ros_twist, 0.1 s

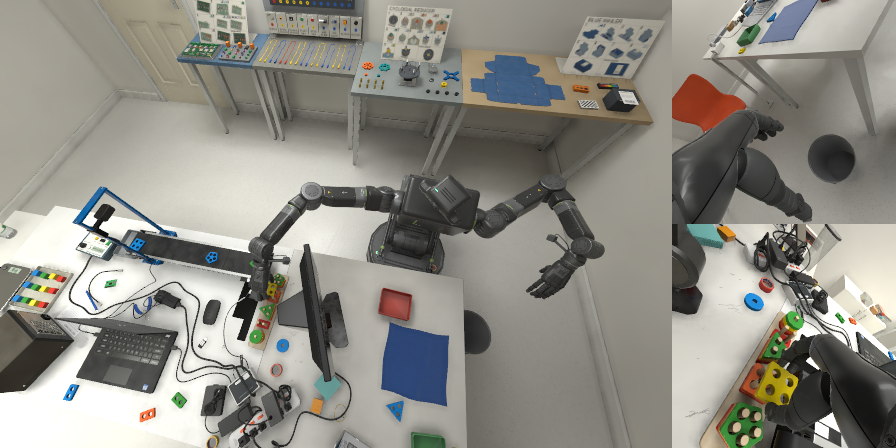R 611 -593 92, -1 0 -100, 100 7 -1, 47, tips 16 16 124, 25 78 125, 6 78 125, -10 43 55, -22 42 51. L 247 471 73, 0 0 -100, -91 42 0, 96, tips 15 12 123, 21 -106 124, 4 -106 125, -13 -107 122, -28 -104 102. Base. Camera 768 -208 1163, -44 -17 -88, -30 95 -3

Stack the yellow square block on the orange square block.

right_twist: {linear: {x: 0.037, y: 0.030, z: -0.022}, angular: {x: 0.02, y: -0.01, z: -0.04}}
right_gripper: {position: 0.033}
right_thumb: {thumb_x: 0.000, thumb_y: 0.000, thumb_z: 0.000}
right_index: {index_x: 0.000, index_y: 0.000, index_z: 0.000}
right_middle: {middle_x: 0.000, middle_y: 0.000, middle_z: 0.000}
right_ring: {ring_x: 0.000, ring_y: 0.000, ring_z: 0.000}
right_little: {little_x: 0.000, little_y: 0.000, little_z: 0.000}
left_twist: {linear: {x: 0.000, y: 0.000, z: 0.000}, angular: {x: 0.00, y: 0.00, z: 0.00}}
left_gripper: {position: 0.096}
left_thumb: {thumb_x: 0.000, thumb_y: 0.000, thumb_z: 0.000}
left_index: {index_x: 0.000, index_y: 0.000, index_z: 0.000}
left_middle: {middle_x: 0.000, middle_y: 0.000, middle_z: 0.000}
left_ring: {ring_x: 0.000, ring_y: 0.000, ring_z: 0.000}
left_little: {little_x: 0.000, little_y: 0.000, little_z: 0.000}
cmd_vel: {linear: {x: 0.000, y: 0.000}, angular: {z: 0.00}}
